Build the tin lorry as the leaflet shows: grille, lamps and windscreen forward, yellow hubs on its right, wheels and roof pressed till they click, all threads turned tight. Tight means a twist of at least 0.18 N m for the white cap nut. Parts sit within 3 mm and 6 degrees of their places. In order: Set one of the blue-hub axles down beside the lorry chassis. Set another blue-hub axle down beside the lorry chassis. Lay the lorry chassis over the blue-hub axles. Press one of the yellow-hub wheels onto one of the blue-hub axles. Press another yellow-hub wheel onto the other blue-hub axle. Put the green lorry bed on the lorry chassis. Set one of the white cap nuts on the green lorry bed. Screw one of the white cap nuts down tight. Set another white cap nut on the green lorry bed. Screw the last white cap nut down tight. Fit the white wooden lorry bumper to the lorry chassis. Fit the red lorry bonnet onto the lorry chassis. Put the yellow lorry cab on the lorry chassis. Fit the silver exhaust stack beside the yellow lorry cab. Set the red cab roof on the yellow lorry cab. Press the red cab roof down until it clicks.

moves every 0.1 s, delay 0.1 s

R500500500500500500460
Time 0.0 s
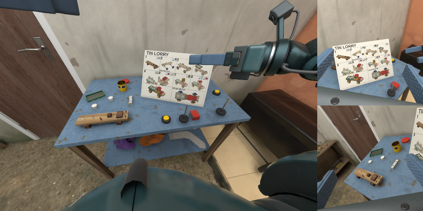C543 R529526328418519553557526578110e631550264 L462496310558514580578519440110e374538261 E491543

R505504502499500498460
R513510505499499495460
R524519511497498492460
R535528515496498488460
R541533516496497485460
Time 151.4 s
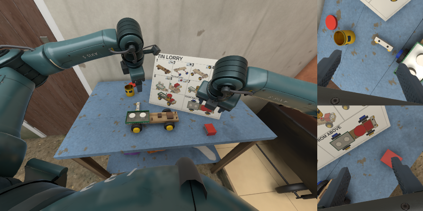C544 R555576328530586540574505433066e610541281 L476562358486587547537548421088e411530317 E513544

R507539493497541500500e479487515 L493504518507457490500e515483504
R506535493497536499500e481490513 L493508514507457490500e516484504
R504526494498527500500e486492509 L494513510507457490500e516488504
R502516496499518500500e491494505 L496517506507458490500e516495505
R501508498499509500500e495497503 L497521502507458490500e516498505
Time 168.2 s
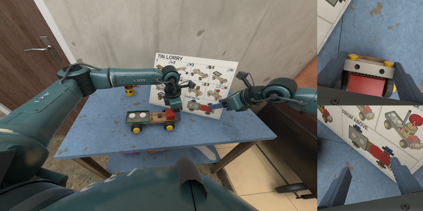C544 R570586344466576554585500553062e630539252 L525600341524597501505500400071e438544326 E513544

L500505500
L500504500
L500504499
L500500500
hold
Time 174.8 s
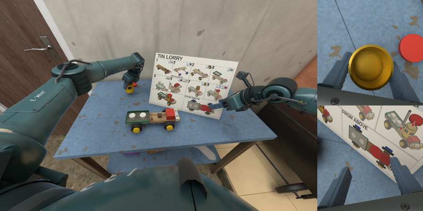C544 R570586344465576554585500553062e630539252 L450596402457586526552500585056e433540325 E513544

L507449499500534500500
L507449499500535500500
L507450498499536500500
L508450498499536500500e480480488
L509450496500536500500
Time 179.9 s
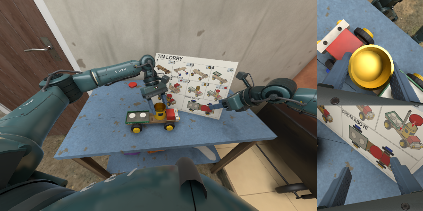C544 R570586344466576554585500553062e630539252 L503592338527587458417499445056e425549322 E513544

L500506500
L500505500
L500504500
L500500500
hold
hold
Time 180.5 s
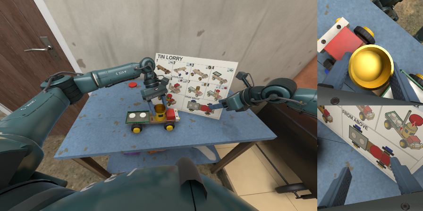C544 R570586344466576554585500553062e631539252 L503594338527586458417499445056e425550322 E513544

hold
hold
hold
L500500500500500500510
hold
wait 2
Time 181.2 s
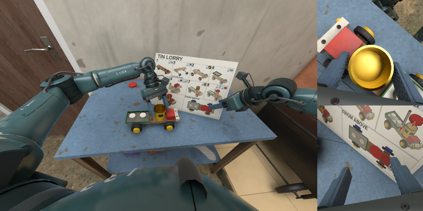C544 R570586344466576554585500553062e630539252 L503594338527587458417499445066e425550322 E513544

L499499501
L497490504
L495480509
L493473512
L491468514500499500462
L492466513499493499500
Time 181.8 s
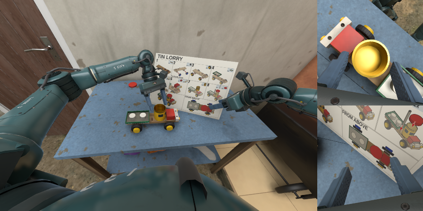C544 R570586344466576554585500553062e630539252 L501586341527587458417499445066e425546323 E513544

L495465511499486499500
L498462508500474498500
L501459506500463497500
L501456506500458496500
L500455507500456496500
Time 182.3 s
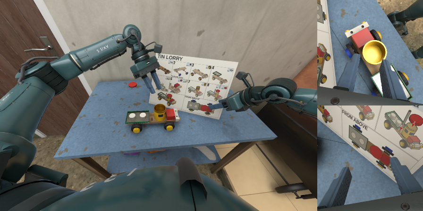C544 R570586344465576554585500553062e630539252 L499565347544585472444501417029e416538320 E513544

L499456508500456496500e477476486
L497457508499456496500
L488466512499455496500
L479476516499455496500
L471487519499458496500
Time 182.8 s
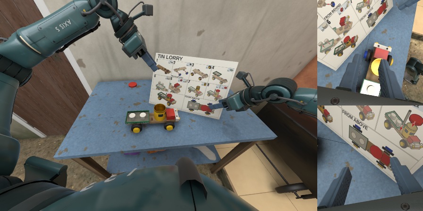C544 R570586344465576554585501553062e630539252 L497542352555582517525503403028e404526313 E513544

L467495519500462497500
L472501515500471498500
L481504510500481498500
L490503506500490499500
hold
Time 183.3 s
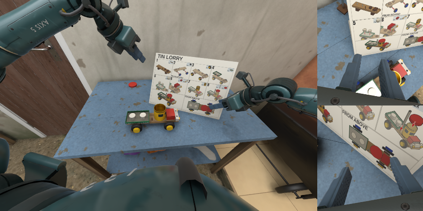C544 R570586344465576554585500553062e630539252 L482539360540579547577500436028e397524307 E513544

hold
hold
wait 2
B499501495
B497503487
B495505477
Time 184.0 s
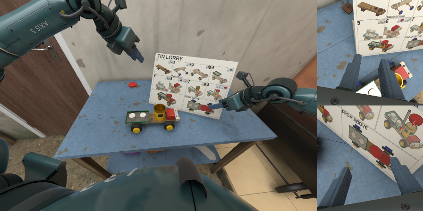C544 R570586344466577554585500553062e630539252 L481539361538579548579500439028e397524306 E513544

B493507467
B491509457
B490511449
B489512442
B487514435
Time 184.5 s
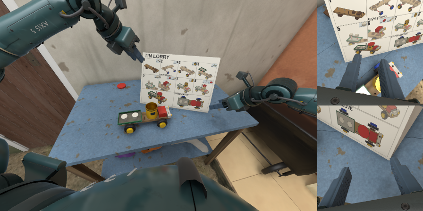C544 R570586344466576554585500553062e630539252 L481539361538579548579500438028e397524307 E513544

B486515430
B485516426
B485517424
B485517423
B485517423
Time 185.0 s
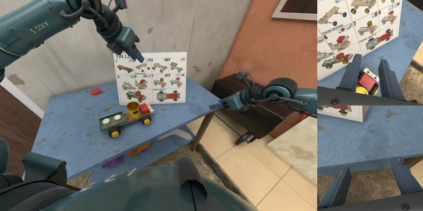C544 R570586344465576554585500553062e630539252 L481539361538579548579500438028e397524307 E513544

B485517424
B486516426
B487515430
B487514435
B488513441
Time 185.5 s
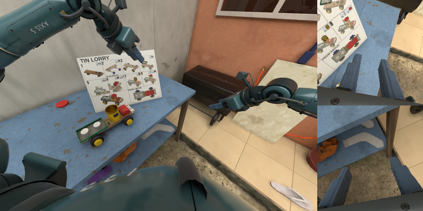C544 R570586344465576554585500553062e630539252 L481539361538579548579500438028e397524307 E513544

B490511449
B492509458
B493507467
B495505476
B497502486
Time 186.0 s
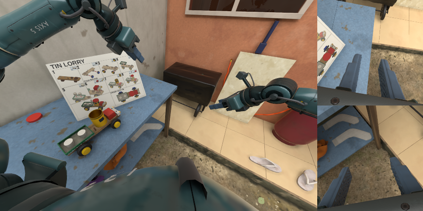C544 R570586344465576554585500553062e630539252 L481539361538579548579500439028e397524306 E513544

hold
hold
hold
hold
hold
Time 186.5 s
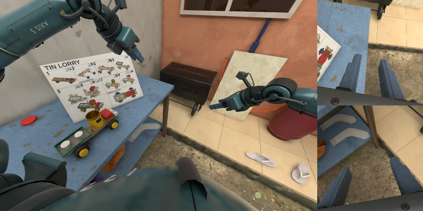C544 R570586344466576554585500553062e631539252 L481539361538579548579500438028e397524306 E513544

E504500
E523500
E554500
E585500
E606500
E609500
